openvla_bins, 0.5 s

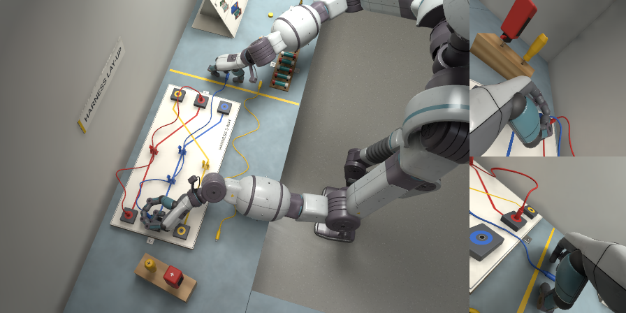R -35 -320 1775, -7 31 95, -96 -28 2, 33, tips 24 21 138, 24 94 138, 9 54 93. L -307 182 1452, -95 -11 29, 18 -95 24, 0, tips 22 -48 133, 28 -65 136, 9 -56 78. Base. Camera 1495, 4 -41 -91

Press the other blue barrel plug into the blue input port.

131 103 89 128 128 128 69 128 129 127 128 128 128 128 128 128 128 128 128 128 128 128 0 128 128 128 128 128 128 128 128 128 128 128 128
